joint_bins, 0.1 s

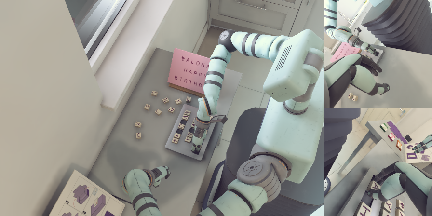R joints 62 33 -88 114 60 -50 29, 294 45 27, 0 0 -100, 7 100 0, 17, tips 13 23 105, 17 52 106, 3 53 105. L joints 60 81 -75 108 143 -69 -67, 365 263 117, 0 0 -100, 34 94 0, 32, tips 13 -17 104, 18 -61 105, 3 -62 105. Torso joints 287. Base. Camera 134 608 1403, 24 -43 -87, -92 -39 -6

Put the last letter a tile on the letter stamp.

128 128 128 128 128 128 128 57 128 126 128 128 130 128 128 130 128 128 128 128 128 128 128 128 101 128 128 128 128 128 128 128 128 128 128 128 128 128
